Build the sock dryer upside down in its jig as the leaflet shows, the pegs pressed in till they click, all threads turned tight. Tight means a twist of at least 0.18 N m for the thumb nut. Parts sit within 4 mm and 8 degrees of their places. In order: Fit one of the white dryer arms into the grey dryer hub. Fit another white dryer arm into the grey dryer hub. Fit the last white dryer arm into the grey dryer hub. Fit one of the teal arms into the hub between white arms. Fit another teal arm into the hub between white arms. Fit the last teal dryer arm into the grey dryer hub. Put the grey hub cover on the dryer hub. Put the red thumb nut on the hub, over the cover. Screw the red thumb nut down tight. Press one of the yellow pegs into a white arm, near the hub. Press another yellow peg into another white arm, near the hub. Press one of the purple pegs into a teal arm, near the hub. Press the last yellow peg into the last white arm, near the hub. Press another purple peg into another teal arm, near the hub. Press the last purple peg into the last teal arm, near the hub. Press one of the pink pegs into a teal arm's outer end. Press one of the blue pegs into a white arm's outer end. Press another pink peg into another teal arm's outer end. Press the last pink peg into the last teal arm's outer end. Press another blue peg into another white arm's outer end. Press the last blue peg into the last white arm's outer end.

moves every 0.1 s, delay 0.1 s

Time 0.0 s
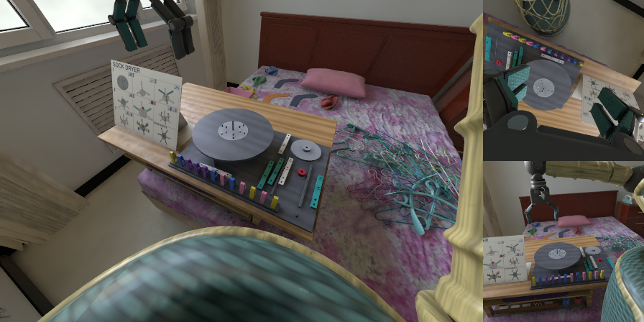C550 R454528348500600500407500537112e567492312

hold
R505499502500503500500
R514498506500507500500
R528502511500514500500
R541511516500523500500
R549519520500530500500
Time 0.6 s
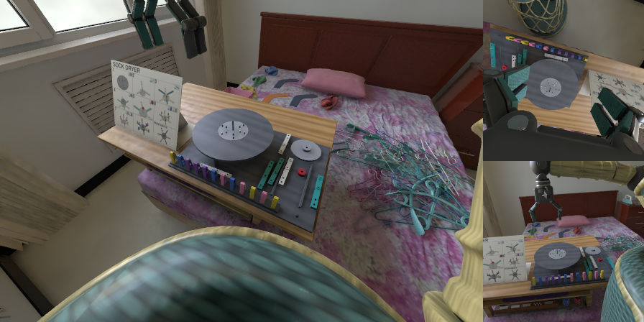C550 R463529351500600500414500551112e573492311

R552523521500534500460
R551526521500538500460
R549527520500540500460
R548529520500542500460
R547530519500543499460
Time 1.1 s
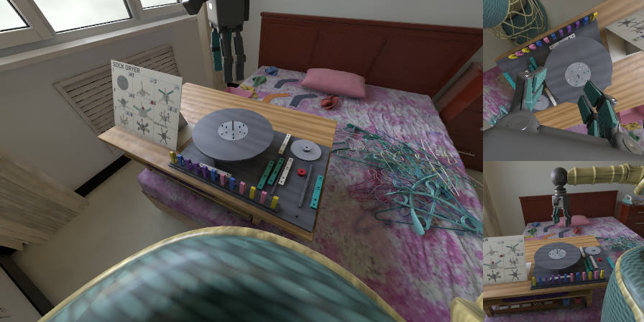C550 R491543363499600500468500595065e593492304

R545531518500543499468e520494483
R543532517500544500500e517494484
R542533517500544500500
R541534517500544499500
R539537516500544499500
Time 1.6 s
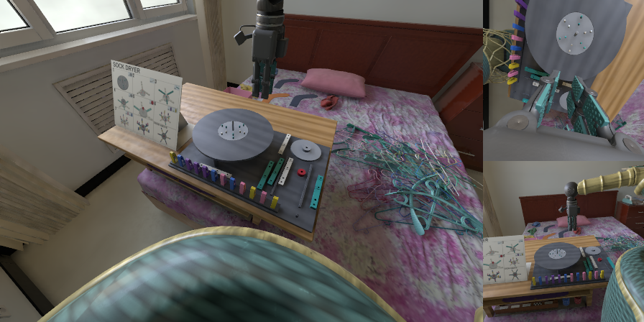C550 R517563374499600499556501583025e606490294

R537539515501544499500
R537541515501543499500
R536543514500542500500
R533547513500541500500e498501502
R530551512500540499500
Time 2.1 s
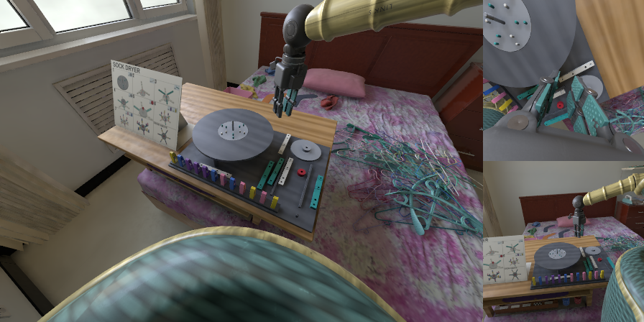C550 R537587382499600499599501516025e608491293

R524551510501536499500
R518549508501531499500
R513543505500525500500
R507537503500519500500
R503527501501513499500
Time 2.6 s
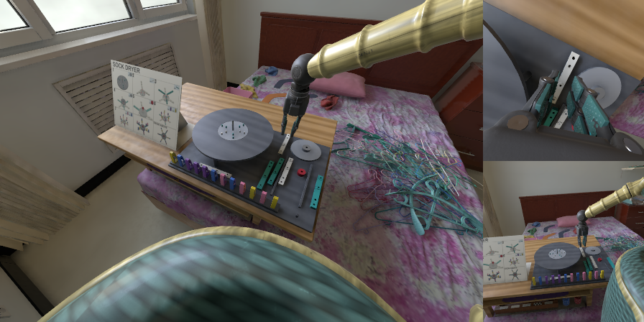C550 R547610386499600499594501465025e605494298

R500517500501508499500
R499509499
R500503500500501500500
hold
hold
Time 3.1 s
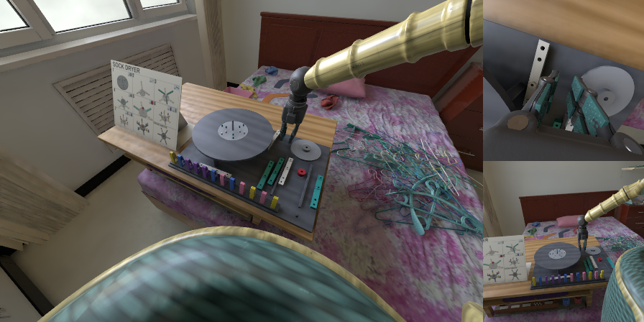C550 R547617387500600500589500455025e603495302

hold
hold
R496499506497501502507
R493498513494502503500
R490499521492503504500
R487497525490504505500
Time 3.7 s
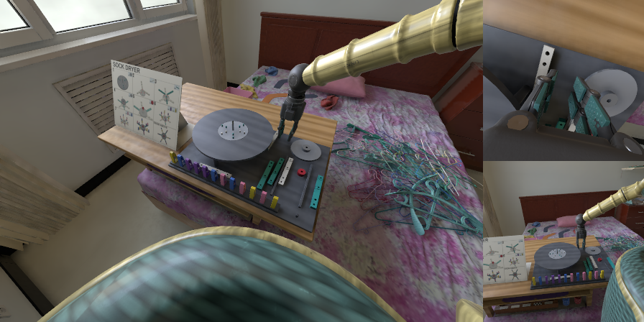C550 R544616392496600492588500452032e602501307

R487497524490503505500
R490498519492503505500
R493498513495502504500
R496498508497501502500
hold
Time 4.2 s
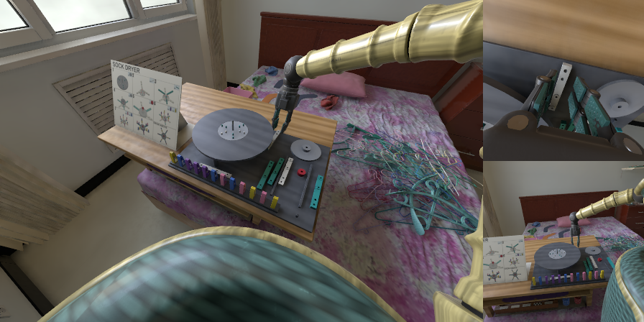C550 R540615401487597480586500449032e600511315

hold
hold
R500500500
R499502500
R499508498e498500501
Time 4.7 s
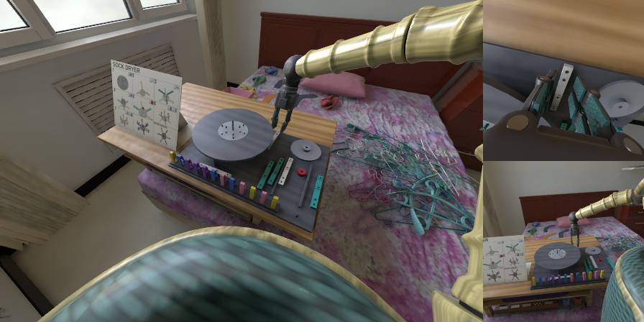C550 R539615401487597479586500448032e600512316

R499515496501501500500
R499516496
R498513497500500500500
R499507499
R499502500
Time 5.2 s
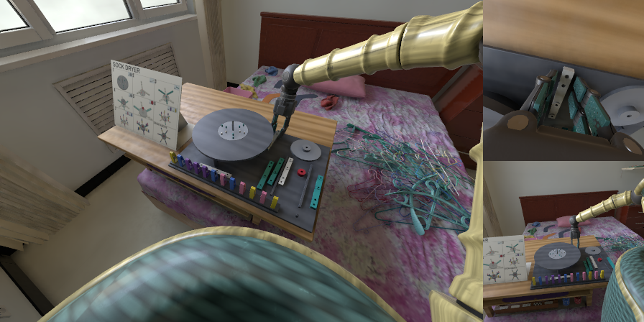C550 R539622400487597480585500448032e599514317

hold
R499500499500500500468
hold
R500500500
hold
